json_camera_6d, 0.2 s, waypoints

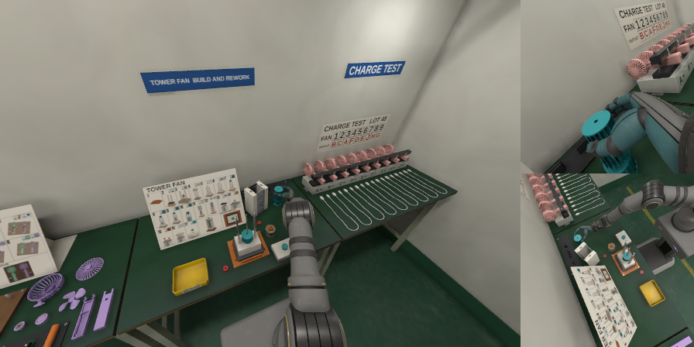R 111 100 1001, -75 -15 65, 63 -47 62, 45, tips 13 7 105, 20 65 105, 5 65 105. Base. Camera 776, 0 -80 -60
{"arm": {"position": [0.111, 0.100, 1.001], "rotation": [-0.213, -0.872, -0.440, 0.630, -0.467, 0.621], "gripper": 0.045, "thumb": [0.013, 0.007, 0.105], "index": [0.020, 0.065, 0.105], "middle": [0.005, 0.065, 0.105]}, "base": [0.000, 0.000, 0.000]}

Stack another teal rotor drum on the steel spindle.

{"arm": {"position": [0.111, 0.092, 0.995], "rotation": [-0.213, -0.872, -0.441, 0.627, -0.468, 0.623], "gripper": 0.030, "thumb": [0.014, 0.018, 0.104], "index": [0.020, 0.059, 0.105], "middle": [0.005, 0.060, 0.104]}, "base": [0.000, 0.000, 0.000]}
